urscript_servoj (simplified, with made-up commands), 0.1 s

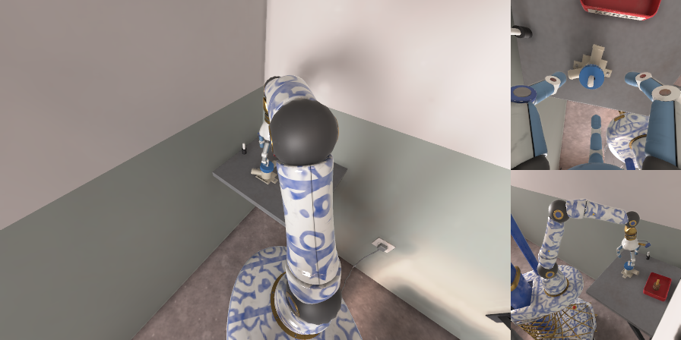R joints -15 22 -25 91 9 69 145, 527 -36 944, 1 0 -100, -92 -39 -1, 96, tips 0 -57 146, 48 28 147, -48 28 147. Torso joints 414. Base. Head -12 48. Camera 17 135 1436, 65 -14 -74, -21 -98 0
servoj([-0.2553, 0.3777, -0.4339, 1.5852, 0.1658, 1.2029, 2.5274])
rq_move(83)
set_thumb([0.000, -0.057, 0.146])
set_index([0.048, 0.028, 0.147])
set_middle([-0.048, 0.028, 0.147])
set_torso([0.414])
set_base([0.000, 0.000, 0.0000])
set_head([-0.2107, 0.8376])

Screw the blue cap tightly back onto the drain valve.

servoj([-0.1877, 0.3465, -0.4423, 1.5157, 0.1512, 1.3091, 2.3884])
rq_move(76)
set_thumb([0.000, -0.058, 0.146])
set_index([0.050, 0.029, 0.146])
set_middle([-0.050, 0.029, 0.146])
set_head([-0.2105, 0.8351])
